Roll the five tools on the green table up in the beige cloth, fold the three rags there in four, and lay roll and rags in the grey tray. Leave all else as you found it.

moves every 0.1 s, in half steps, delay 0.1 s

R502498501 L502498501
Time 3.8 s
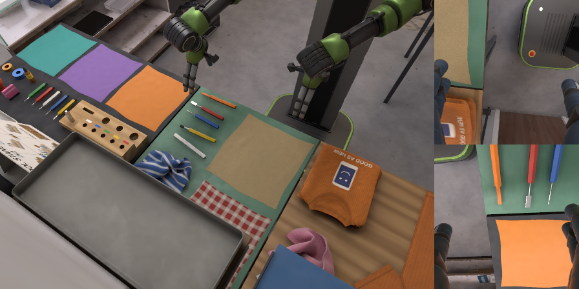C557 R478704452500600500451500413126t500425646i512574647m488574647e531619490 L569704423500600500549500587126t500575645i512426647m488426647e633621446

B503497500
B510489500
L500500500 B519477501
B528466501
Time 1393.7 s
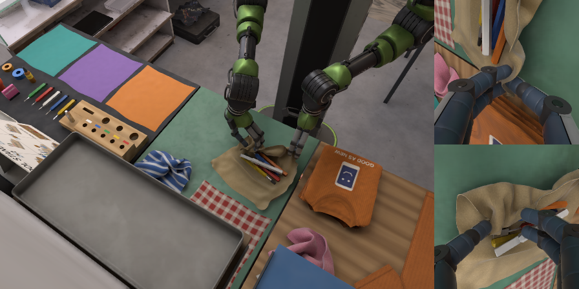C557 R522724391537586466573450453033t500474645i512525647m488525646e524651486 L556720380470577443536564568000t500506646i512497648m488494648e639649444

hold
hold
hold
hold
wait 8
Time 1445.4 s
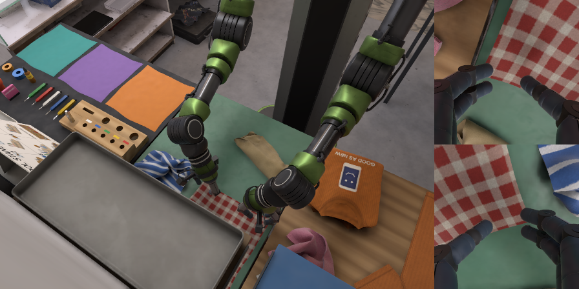C557 R485725353499600502439498579032t500475646i512524647m488524647e507655446 L524725328504600499402504521031t500525645i512476647m488476646e590651393

L502498501
hold
hold
hold
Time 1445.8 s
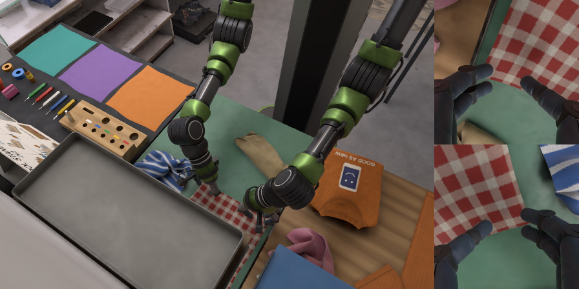C557 R485725353499600502439498579032t500475646i512524647m488524647e508655446 L524725328504600499402504521031t500525645i512476647m488476646e590651393

R502506501 L502506501
R502514501 L502514501
R502520501 L502520501
R502520501 L502520501
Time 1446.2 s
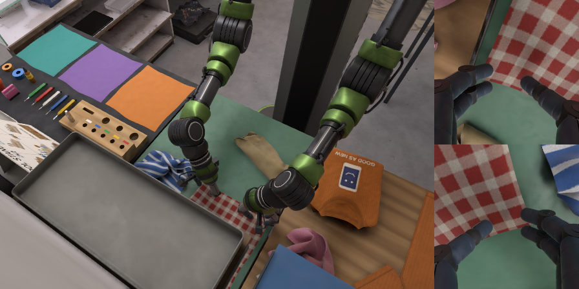C557 R486727353499600502439498579032t500475646i512524647m488524647e507654445 L524727328504600499402504521031t500525645i512476647m488476646e590650392

R502518501 L502520501
R502516501 L502516504
R502510501 L500510503
hold
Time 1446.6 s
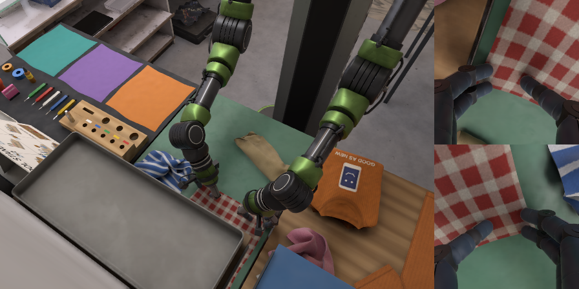C557 R486729353499600501439498579031t500476645i512524647m488524647e507654444 L524729328503600499402503521031t500524645i512476647m488476646e590650392

R500506503502500501500t500499500 L503506502
hold
Lt500502501
Rt500503501i500496500m500495500 Lt500498501i500504500m500504500
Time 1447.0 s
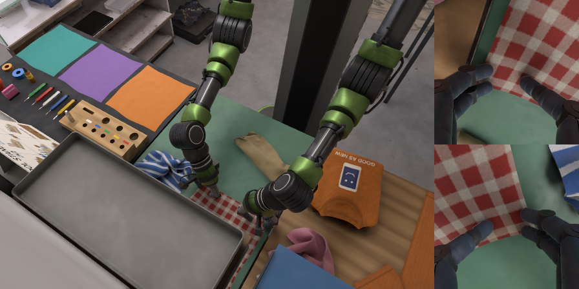C557 R486729353499600502439498579031t500476645i512524647m488524647e507654444 L524729328503600499402503521030t500524645i512476647m488476646e589650391

Rt500504501i500495500 L503506502t500497501i500505500
R502506501i500495500m500494500 L500506503t500496501i500505500m500505500
Rt500505500i500495500m500494500 Lt500495500i500505500m500505500
R502506501t500506500i500495500m500494500 L500508503t500495500i500505500m500505500
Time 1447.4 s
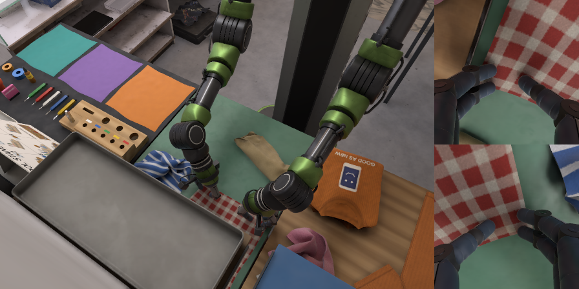C557 R486729353499600501439498579024t500478646i512520647m488519647e507654444 L524729328503600499402503521024t500522646i512481647m488481646e589650391

Rt500503500i500495500m500494500 Lt500499500i500505500m500505500
R502506504t500500499i500495500m500494500 L502508504i500505500m500505500
R502506504i500495500m500494500 Lt500501500i500505500m500505500
R503506502i500495500m500494500 L502506504i500505500m500505500
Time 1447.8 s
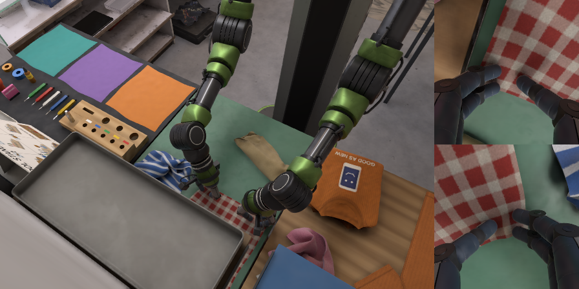C557 R486729352499600501439498579016t500480645i512514647m488511647e507653444 L523729328503600499402503521016t500520645i512487647m488487646e589649391

Ri500495500m500494500 L500506503i500505500m500505500
R503504500t500499501i500495500m500495500 L499506504i500505500m500505500
Ri500495500m500495500 Li500506500m500505500
R503504500i500495500m500495500 L499506504i500506500m500505500
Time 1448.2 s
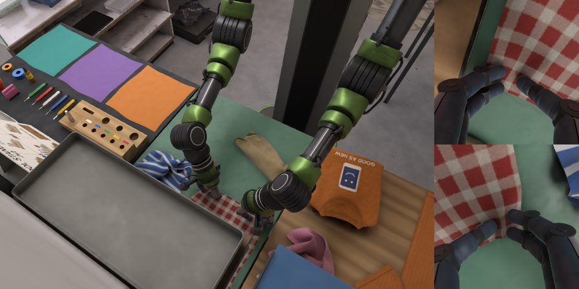C557 R486729352499600502439498579009t500480645i512508647m488505647e507653443 L523729328503600499402503521011t500520645i512492647m488492647e589649391

Ri500495500m500495500 L499506504i500506500m500505500
R504506501i500495500 L498506503i500506500m500505500
Ri500495500 Li500504499
Rt500505498i500497498m500496498 Lt500495499i500505498m500504498
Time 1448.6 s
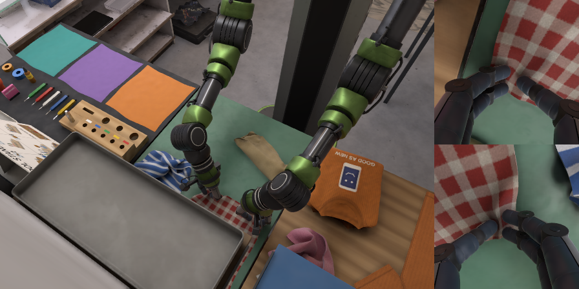C557 R487729351499600502439498579004t500481645i512502646m488500647e507653443 L522729328503600499402504521006t500520645i512497647m488497647e588649391

Rt500511496i500494496m500492496 Lt500488497i500508496m500508496
Rt500515495i500491495m500489495 Lt500485494i500511494m500510494
R500502503 Lt500488495m500509495
Lt500491497i500507497
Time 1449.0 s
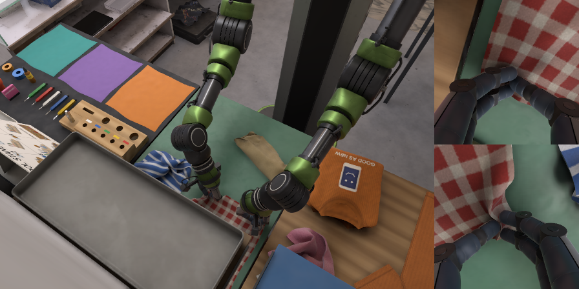C557 R487730351499600502439498579000t500484644i512500645m488499646e507653443 L522730328504600499402504521000t500511642i512504643m488503643e588649391

Lt500493498m500506498
Rm500490495 L502498504
R501494506499500502500t500513495 L505490504497500500500t500493497
R501484508498500503500 L506480505496500502500t500492497m500506497
R500474510495500504500 L506472505495500504500i500507497
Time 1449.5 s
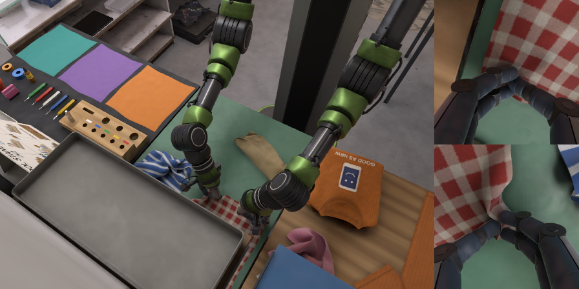C557 R487729352498600501439498579000t500484644i512500645m488499646e508654444 L523729328503600498402504521000t500511643i512504644m488504644e589650392

R502466511495500504500 L508468506495500504500m500506497
R502466511495500504500 L508468506495500504500
R500468510495500504500 L508468506496500502500t500492497
R501470508495500504500 L506468505496500502500i500503497m500503498
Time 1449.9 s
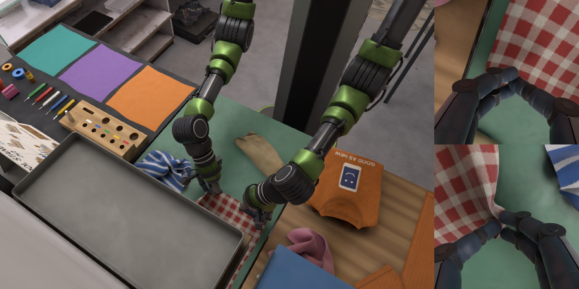C557 R487723353496600498439499579000t500484644i512500645m488499646e509656448 L524723329501600495402502521000t500511643i512504644m488504644e592653396

R500472507 L506470505496500502500
R501478506 L505478504t500494498i500501498m500502498
R501488506499500502500 Lt500501501i500497501m500498501
R502496504 Lt500504502i500496502m500496502
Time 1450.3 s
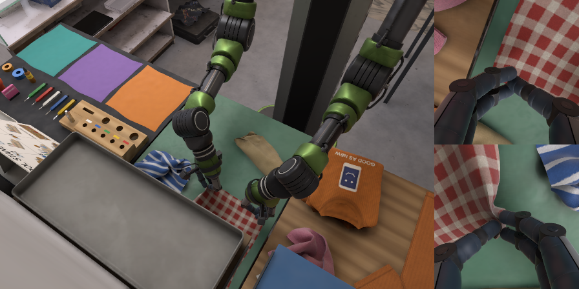C557 R487720354495600496439500579000t500484644i512500645m488499646e510657451 L525720330500600494402502521000t500510643i512502644m488502644e594655398

hold
hold
Lt500496498i500503498m500502498
Lt500490496i500507496m500507496
Lt500489495i500508496m500508496
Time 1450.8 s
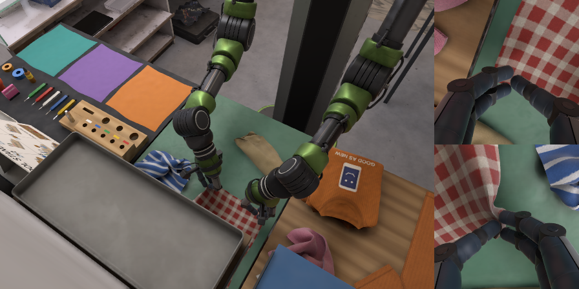C557 R487720354495600496439500579000t500484644i512500645m488499646e510657451 L525720330500600494402502521000t500511644i512500645m488500645e594654398

R500500503 L499500504500502500500t500498498i500498499m500498499
R500502503 L498502506500504500500t500511502i500482502m500482502
L497504508501506498500t500519503i500477502m500477502
R502502501 L497504508501506498500t500519503i500474502m500474502
